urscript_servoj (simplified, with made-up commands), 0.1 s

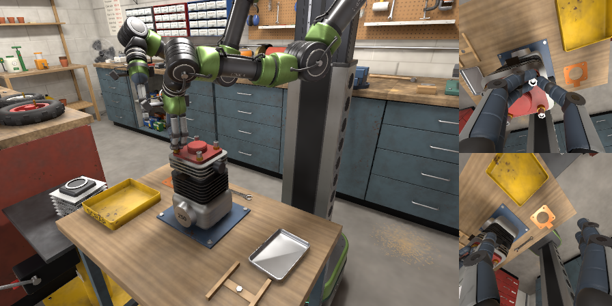R joints 22 15 107 41 -106 121, 535 -335 310, 0 0 -100, -59 -81 0, 126, tips 0 -75 146, 12 74 147, -12 74 147. L joints -30 35 66 38 -90 100, 585 -146 255, 8 -2 -100, -37 -93 -1, 1, tips 0 9 145, 12 -7 146, -12 -10 147. Torso joints 755. Base. Camera 1027 395 549, -70 -56 -44, -61 79 -4
right: servoj([0.3925, 0.2613, 1.8745, 0.7079, -1.8539, 2.1118])
right: rq_move(0)
right: set_thumb([0.000, -0.075, 0.146])
right: set_index([0.012, 0.074, 0.147])
right: set_middle([-0.012, 0.074, 0.147])
left: servoj([-0.5247, 0.6095, 1.1562, 0.6684, -1.5664, 1.7453])
left: rq_move(254)
left: set_thumb([0.000, 0.009, 0.145])
left: set_index([0.012, -0.007, 0.146])
left: set_middle([-0.012, -0.010, 0.147])
set_torso([0.755])
set_base([0.000, 0.000, 0.0000])

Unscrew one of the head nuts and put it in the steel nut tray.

right: servoj([0.3923, 0.2599, 1.8770, 0.7078, -1.8533, 2.1116])
left: servoj([-0.5638, 0.5293, 1.2947, 0.4436, -1.2772, 2.3709])
left: rq_move(255)
left: set_thumb([0.000, -0.004, 0.139])
left: set_index([0.012, 0.001, 0.143])
left: set_middle([-0.012, 0.001, 0.142])
set_base([0.000, 0.000, -0.0002])
